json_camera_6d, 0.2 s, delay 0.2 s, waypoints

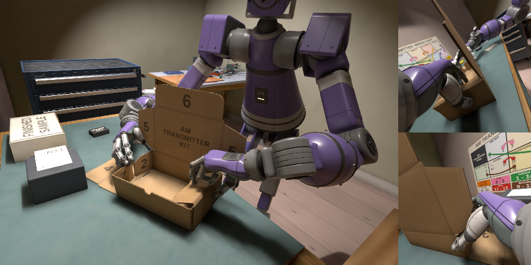R -159 68 658, 60 75 -29, -47 3 -88, 96, tips 15 -9 123, 21 102 125, 4 102 126, -13 103 122. L 17 128 566, -41 74 53, 80 57 -18, 42, tips 14 -16 124, 23 -73 125, 6 -74 125, -10 -42 59. Base. Camera 419, 5 -91 -41
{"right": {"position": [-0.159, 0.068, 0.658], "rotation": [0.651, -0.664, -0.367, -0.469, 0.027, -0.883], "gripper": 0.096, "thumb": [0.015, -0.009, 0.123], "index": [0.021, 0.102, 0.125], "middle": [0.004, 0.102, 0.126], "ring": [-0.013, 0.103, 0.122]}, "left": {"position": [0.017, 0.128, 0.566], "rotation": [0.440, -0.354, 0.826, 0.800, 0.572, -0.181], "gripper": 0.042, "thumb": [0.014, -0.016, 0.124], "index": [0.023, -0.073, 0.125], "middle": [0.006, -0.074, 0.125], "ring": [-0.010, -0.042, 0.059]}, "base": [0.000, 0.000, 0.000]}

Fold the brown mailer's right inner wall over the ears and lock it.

{"right": {"position": [-0.160, 0.077, 0.659], "rotation": [0.591, -0.661, -0.463, -0.487, 0.165, -0.858], "gripper": 0.092, "thumb": [0.014, -0.004, 0.123], "index": [0.021, 0.102, 0.125], "middle": [0.004, 0.102, 0.126], "ring": [-0.013, 0.104, 0.122]}, "left": {"position": [0.016, 0.128, 0.566], "rotation": [0.440, -0.356, 0.824, 0.804, 0.566, -0.184], "gripper": 0.041, "thumb": [0.015, -0.018, 0.124], "index": [0.023, -0.074, 0.125], "middle": [0.006, -0.076, 0.125], "ring": [-0.010, -0.041, 0.063]}, "base": [0.000, -0.001, 0.000]}
